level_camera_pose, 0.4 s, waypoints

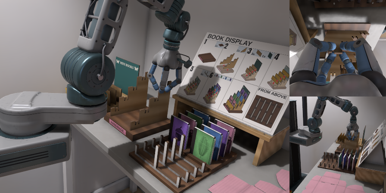R 94 312 916, -9 99 10, -99 -10 10, 20, tips 0 -20 156, 21 0 156, 0 19 156, -19 0 157. Base. Camera 492, 3 36 93, 100 -8 0
R523578479491599510401490510020t500500500i500500500m500500500r500500500 B500500500

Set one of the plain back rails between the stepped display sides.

R518568484493599508403491523027t500496502i502500501m500503501r497500500
